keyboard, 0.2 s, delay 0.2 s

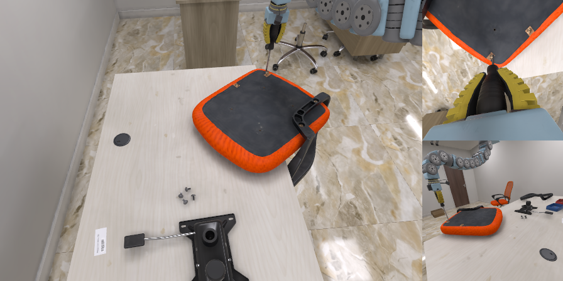R 246 601 1016, 0 100 0, -99 0 -14, 18. Base. Camera 854, -1 78 63, 100 2 0

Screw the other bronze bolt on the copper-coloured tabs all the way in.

> a1 w1 q24 x14
